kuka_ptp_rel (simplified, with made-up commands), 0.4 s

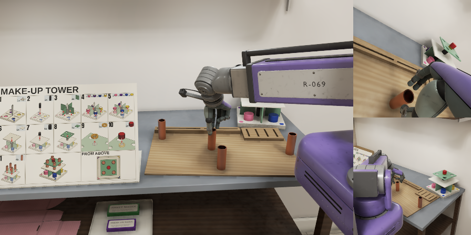R joints -38 78 35 -37 -69 81, 549 268 89, 0 0 -100, 85 -53 0, 40, tips 15 20 122, 24 75 123, 6 75 123, -8 31 78, -19 32 71. Torso joints 695. Base. Camera -376 524 538, 91 -13 -39, -14 -99 -1

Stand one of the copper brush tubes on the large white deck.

PTP_REL {A1 0.02, A2 -1.05, A3 2.2, A4 -0.26, A5 0.85, A6 0.68}
GRIP(29.2)
SET_thumb({thumb_x 0.6, thumb_y 6.8, thumb_z 0.0})
SET_index({index_x 0.0, index_y -5.3, index_z 0.0})
SET_middle({middle_x 0.0, middle_y -7.9, middle_z 0.0})
